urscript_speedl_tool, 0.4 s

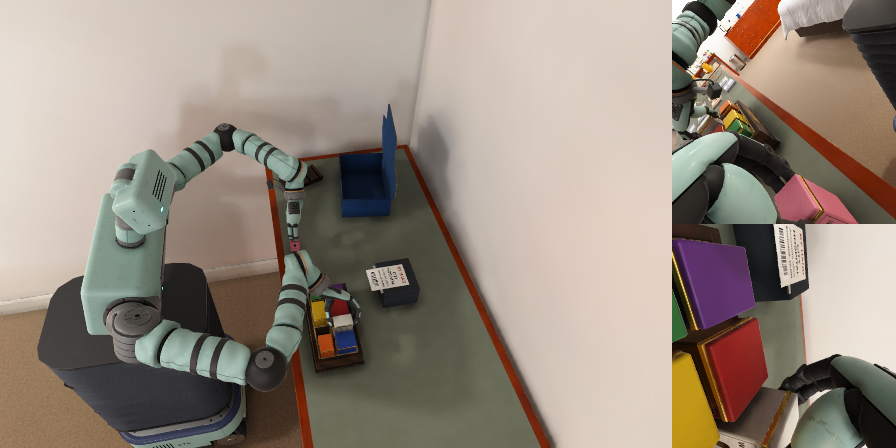R 14 1094 608, 12 79 -61, 98 1 20, 47, tips 12 10 104, 20 69 105, 5 69 105. L -139 1095 926, 0 100 0, -9 0 100, 32, tips 13 -16 104, 20 -60 105, 5 -60 105. Base. Camera 1956, 0 75 66, 100 0 0

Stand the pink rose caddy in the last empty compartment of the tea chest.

speedl(in_tool([0.031, 0.004, 0.038, 0.00, -0.01, 0.05]), a=5) # right
rq_move(153) # right
set_thumb([0.000, 0.000, 0.000]) # right
set_index([0.000, 0.000, 0.000]) # right
set_middle([0.000, 0.000, 0.000]) # right
speedl(in_tool([0.000, 0.000, 0.000, 0.00, 0.00, 0.00]), a=5) # left
rq_move(200) # left
set_thumb([0.000, 0.002, 0.003]) # left
set_index([0.000, 0.000, 0.000]) # left
set_middle([0.000, 0.000, 0.000]) # left
set_base([0.000, 0.000, 0.000])
